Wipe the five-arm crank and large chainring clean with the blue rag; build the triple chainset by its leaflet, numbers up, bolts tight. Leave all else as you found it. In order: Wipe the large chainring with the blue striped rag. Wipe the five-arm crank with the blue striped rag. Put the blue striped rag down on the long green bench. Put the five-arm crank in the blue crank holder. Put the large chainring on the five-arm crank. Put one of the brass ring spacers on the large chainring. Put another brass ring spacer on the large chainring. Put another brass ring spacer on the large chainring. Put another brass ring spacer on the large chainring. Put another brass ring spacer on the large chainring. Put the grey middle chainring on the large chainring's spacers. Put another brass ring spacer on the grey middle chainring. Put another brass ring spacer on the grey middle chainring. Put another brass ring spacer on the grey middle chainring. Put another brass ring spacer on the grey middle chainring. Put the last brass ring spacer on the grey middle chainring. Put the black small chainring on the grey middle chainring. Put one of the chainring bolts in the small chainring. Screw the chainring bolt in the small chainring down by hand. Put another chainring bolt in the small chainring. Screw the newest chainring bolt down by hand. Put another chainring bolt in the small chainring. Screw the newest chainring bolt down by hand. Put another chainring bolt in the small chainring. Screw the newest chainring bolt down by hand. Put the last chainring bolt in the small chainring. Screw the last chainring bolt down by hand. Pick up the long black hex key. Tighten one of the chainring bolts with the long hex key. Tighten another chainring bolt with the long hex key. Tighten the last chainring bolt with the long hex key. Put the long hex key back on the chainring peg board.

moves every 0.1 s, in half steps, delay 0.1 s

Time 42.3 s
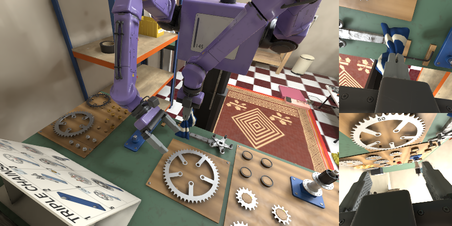C540 R508604340574558465543500590094e475504405 L524613379500600500409500542003e577492365

hold
hold
hold
hold
hold
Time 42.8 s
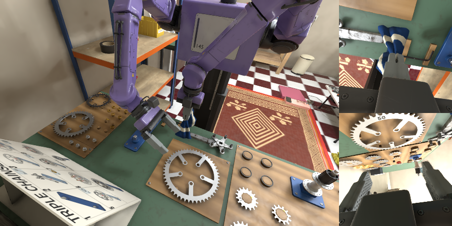C540 R508604339574558465542500591094e475504405 L524613379500600500409500542003e577492365

hold
hold
hold
L501502498
hold
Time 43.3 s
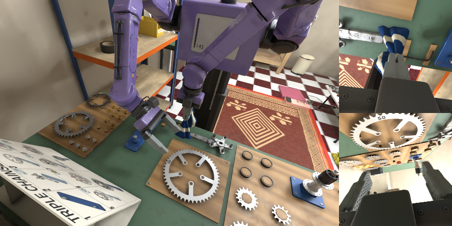C540 R508604339574558466542500591094e475504405 L524613379500600500409500542003e577492365

R503502499
hold
hold
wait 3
Re465506516
Re438514528
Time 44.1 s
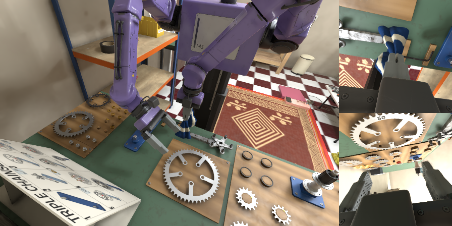C540 R508604339574558466542500591094e475504405 L524613379500600500409500542003e577492365

Re416524538
Re410532542
Re414536544
Re420540544
Re427544545
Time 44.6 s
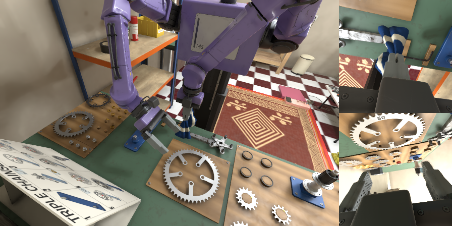C540 R508605339574558466542500591094e462508410 L524613379500600500409500542003e577492365

R503502499e433546545
Re437550545
Re444548544
R489500515499492513500e462514538 L503520499
R474496541499478534500e489456530 L503548499
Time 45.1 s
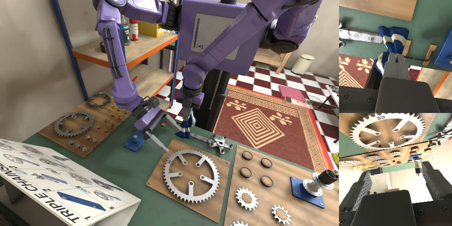C540 R508604339574558466542500591094e451518417 L524613379500600500409500542003e577492365

R452492571499462558500e519398528 L503570499
R436486594501448579500e552360526 L503578499
R422484608502440592500 L504570500e452552506
R413478613502438598500 L504560500e465552496
R409476611502438598500 L504546500e475546492
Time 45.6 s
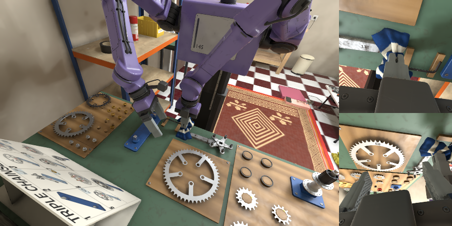C540 R496602357546587484508514599094e458498421 L524627379501600501409500542003e570500365

R409474607501440594500 L505538498e482540492
R418474596503446584500e638410537 L503526497e486530498
R430476579504454573500e629438533 Le488518502
R451482555502468551500e595464523
R472490529503482529500e550482515
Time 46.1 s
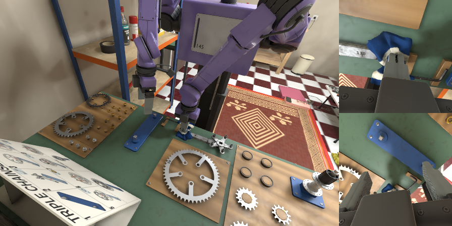C540 R479597377490599491462504593094e489474427 L524632379500600500409500542003e568506362

Re509492508 L503506499
hold
hold
hold
L524504490
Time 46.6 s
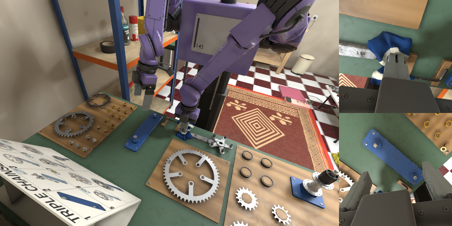C540 R476596380482598492457500590094e497471428 L524632379500600500409500542003e568506362

L556504476
L589504460
L610504451
L617504450
L617504450
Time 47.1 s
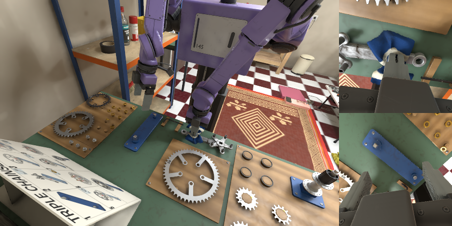C540 R476596380482598492457500591094e497472428 L538632373500600500409499542003e572502361

L571504471
L497504501498500499500
L431506529
L399506544
L390504549
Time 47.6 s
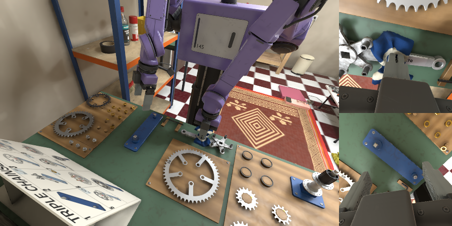C540 R476596380482598492457500591094e497471428 L542633371500600500409500542003e574499362

L387504550
L435504531
L510504498
L577506467
L612504452
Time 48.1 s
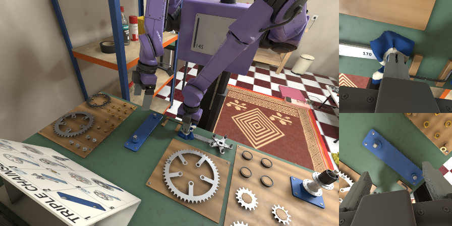C540 R476596380482598492457500591094e497471428 L528632377500600500409500542003e567503365

L618504448
L620504449
L586506462
L539504484
L495506502
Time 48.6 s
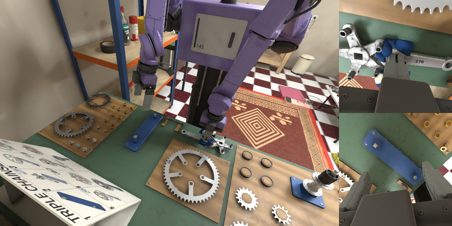C540 R476596380482598492457500590094e497471428 L550632368499600500409499542003e573497364

L476506511
L484506506
L504504500
L524504489
L535504484
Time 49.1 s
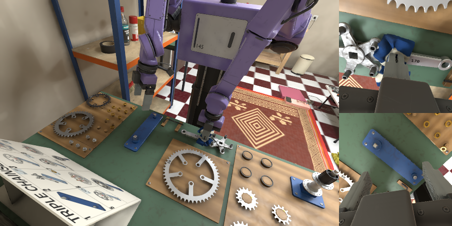C540 R476596380482598492457500591094e497471428 L547632369500600500409500542003e572497364

L524506489
L503506499
L481504509
L470504513
L482506507
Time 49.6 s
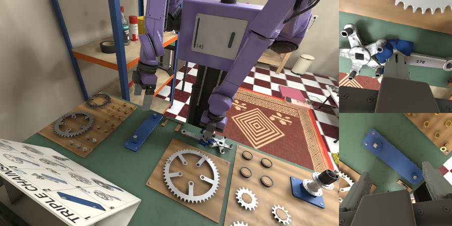C540 R476596380482598492457500591094e497471428 L549632368500600500409500542003e572497365

L503506497
L524504489
L535504484
L524504490
L503506499
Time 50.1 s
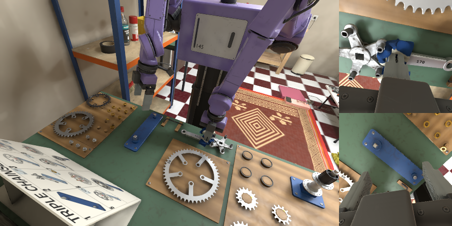C540 R476596380482598492457500591094e497471428 L550632367500600500409500542003e572497365

L482506507
L470504513
L483504508
L504506500
L524506489
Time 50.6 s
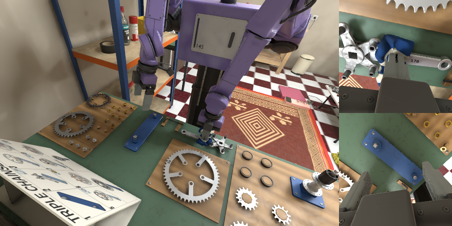C540 R476596380482598492457500591094e497471428 L547632369500600500409500542003e571497365

L535504484
L532504485
hold
hold
hold
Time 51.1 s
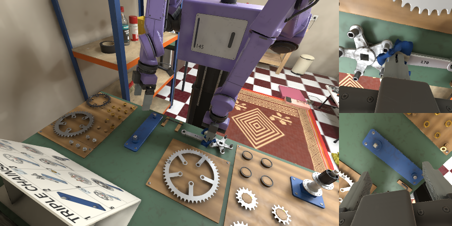C540 R476596380482598492457500591094e497471428 L551632367500600500409500542003e572496365

hold
R508502497500496500460 L505502498
R532512496506470501460 L505482498
R561522495511438500473 L508458497
R580532495515414500500 L516432494
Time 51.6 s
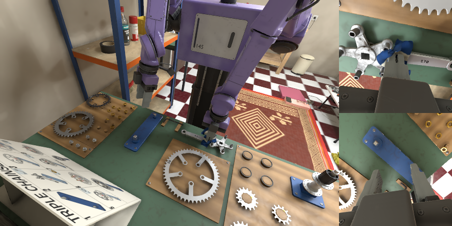C540 R478597380483598492450499586051e497472428 L552631367500600500409500542003e573495365

R588534496515406500500 L531418489e597444487
R590534497515404500500 L550420480
R590534497513404499500 L563428475
R591534495512404498500e463524474 L566444472
R589534495509404495500e460528472 L558458477
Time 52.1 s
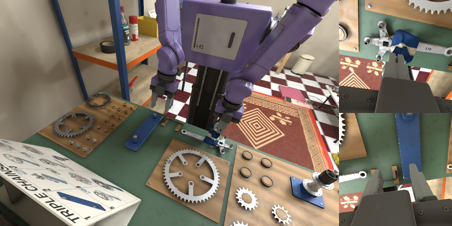C540 R497604379489599493406491533050e496476422 L560614363499600499409500542003e595484362

R589534495508404492500e458532471 L539476484
R588534496506404492500e462534471
R588536496504404491500e461540468
R587540496501404492500e463546465
R580548491500404489500e460556461
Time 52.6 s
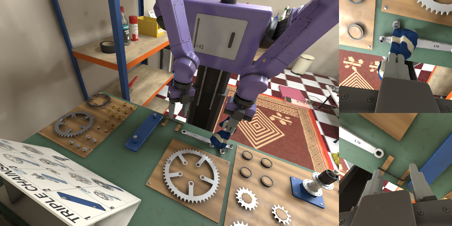C540 R516611379499600493408496461050e491483414 L566609361500600500409500542003e607481362

R575558486497404488500e459566459
R566564482495406487500e456576460
R554566481492414488500e454578465
R534548486493442491500e461554479
R517526492496470494500e472524495
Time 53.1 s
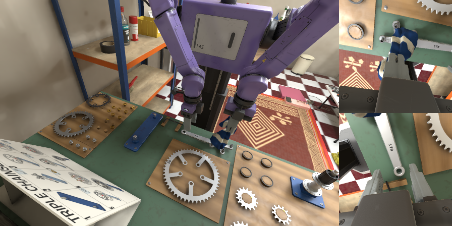C540 R530623376512599494454500411050e485499404 L566609361500600500409500542003e607481362

Re481500505
hold
hold
hold
hold
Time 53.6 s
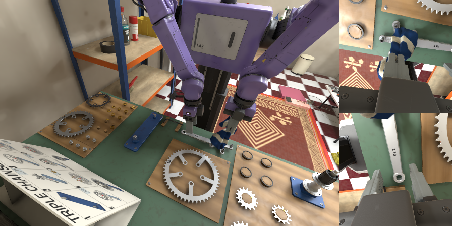C540 R531625376514599494461500408050e484503402 L566609361500600500409500542003e607480362

Le503508493
Le519518480
Le532528470
hold
hold
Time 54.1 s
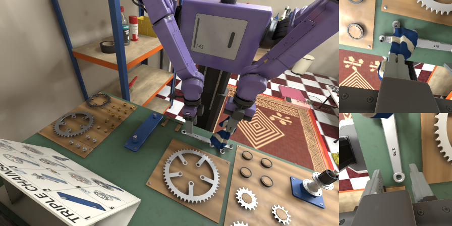C540 R531625376514599494461500408050e484503402 L566609361500600500409500542003e612483359

R501502498
hold
hold
hold
R503506497
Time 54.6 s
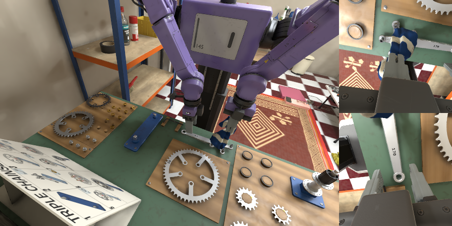C540 R531625376514599494461500408050e484503402 L565609361500600500409500542003e614485357

R502522496 L503502497
R502542496
R502552496499500502500
R502550496
R502538496
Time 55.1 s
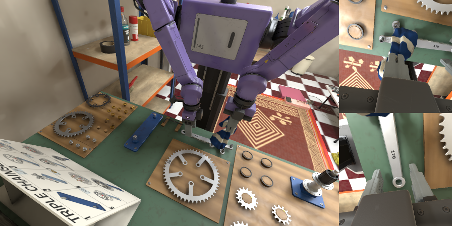C540 R531631375514599494461500408050e486506400 L565609361500600500409500542003e614485358

R501530498 L503506499500494500500
R501518498 L498526499500466500500e444502500
R501510498500500500460e486502503 L493550501500436500500
R500504496500500500460 L493568501502412501500
R500504496500500500460 L493574501502408501500
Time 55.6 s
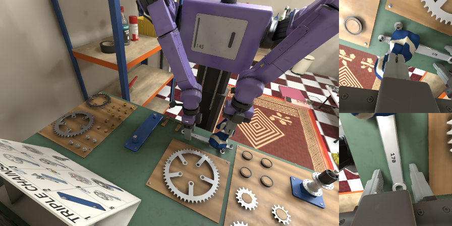C540 R532636376513599494461500408050e489510398 L565614361500600500402500520003e609485357

L496570500499426502500
L497562501499454502500
R503500497500500500473 L502550501499478502500
L503540499
R503500497 L503526499
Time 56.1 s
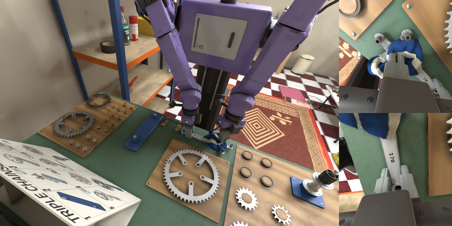C540 R531636375514599494461500408021e488510398 L563627362500600500402500478003e584490361

L503514499
hold
hold
hold
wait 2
L494504498
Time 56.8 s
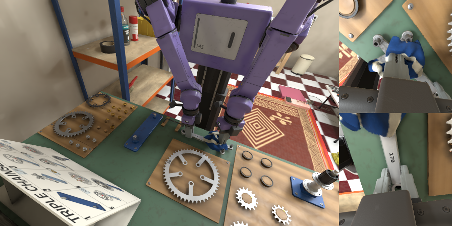C540 R531636375514599494461500408021e488510398 L563629362500600500402500478003e579492363

L486506496
L486506496
hold
L511504500
L521504502
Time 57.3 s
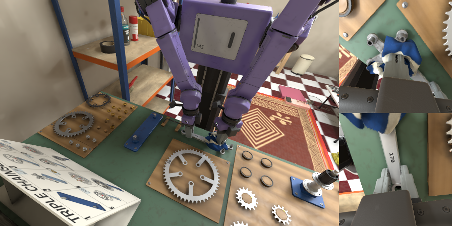C540 R531636375514599494461500408021e488510398 L561630361500600500402500478003e581493361

L531504504
L531506504
L523506503
hold
hold
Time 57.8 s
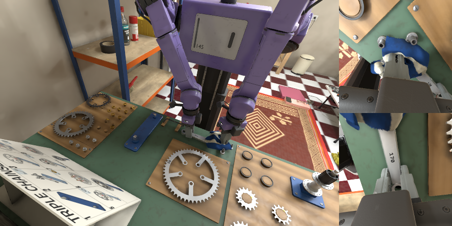C540 R531636375514599494460500408021e488510398 L566630362500600500402500478003e576492365

hold
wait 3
Le489498511
hold
hold
Le487498514
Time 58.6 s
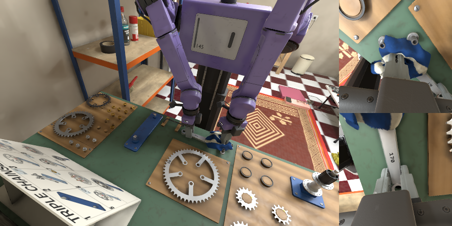C540 R531636375514599494461500408021e488510398 L566630362500600500403500478003e575492366

hold
L506504501
L513504505
L524504510
L529506513e480498522
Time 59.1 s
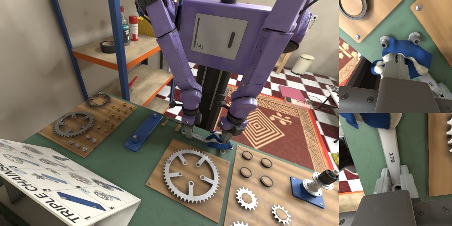C540 R531636375514599494461500408021e488510398 L567630363500600500402500478003e575492366

L536508513e481500518
L547512513e481504514
L551514513501500498500e479506513
L540512508e481504514
R500502496501504503500 L516508503e485500515
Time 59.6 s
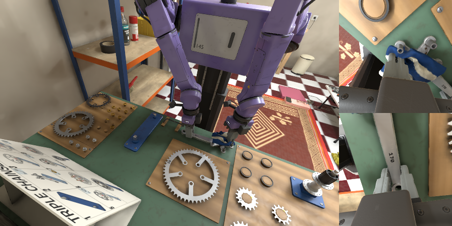C540 R532636376514599494462500408021e488510398 L575631366500600500403500478003e573493367

L485502494e488494517
L469502491e490492518
L471502492e491492516
L490504498e489496515
L516504504e487498514
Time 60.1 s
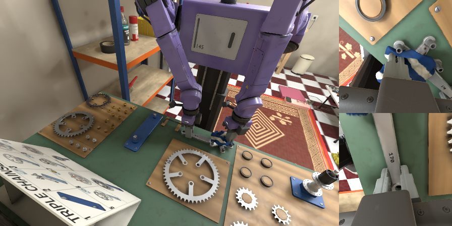C540 R531636375513599494461500408021e488510398 L573631365501600500403501478003e573493367

L532506507e485500515
L532506507e486500513
L514504502e487498514
L485502494e489494515
L469502491e491492516
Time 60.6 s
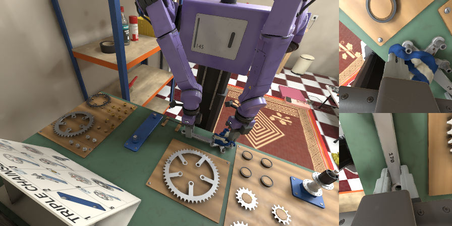C540 R531636375513599494461500408021e488510398 L576631366500600500403500478003e572494367

L471502492e491492516
L490504498e489494515
L516504504e487498516
L532506507e485500515
L530506506e487498516
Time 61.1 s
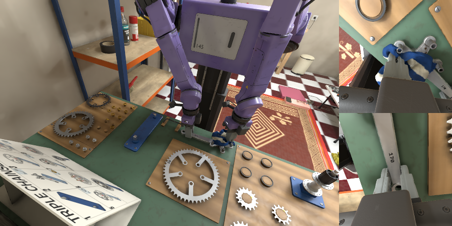C540 R531636376513599494461500408021e488510398 L574631365501600500402501478003e573493367

L513504501e489496515
L484502496e491494516
L469502491
L473502493
L490504498
